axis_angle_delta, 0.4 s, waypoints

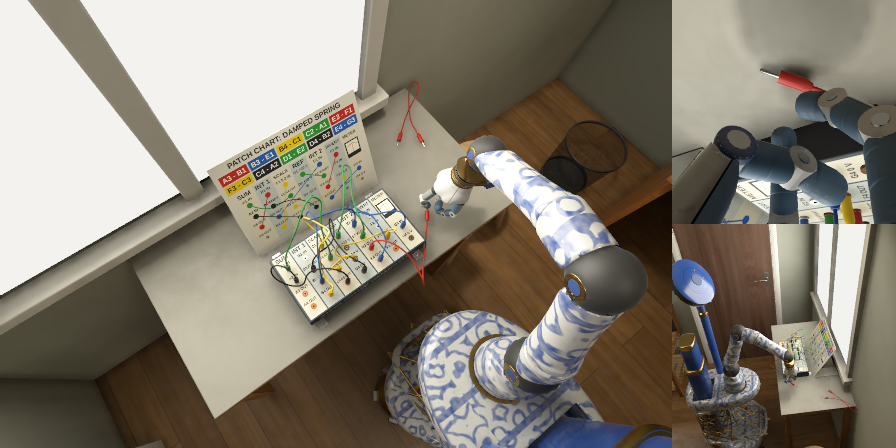R 465 -102 66, 12 12 -99, -54 84 4, 26, tips 0 28 102, 15 9 146, -15 9 146. Base. Camera 267 357 995, 30 -22 -93, -58 -82 1

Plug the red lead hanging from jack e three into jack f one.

position: -1.7 0.6 0.1; rotation: -0.67 -0.15 0.73 27.9; gripper: 2.6; thumb: 0.0 0.0 0.0; index: 0.0 0.0 0.0; middle: 0.0 0.0 0.0
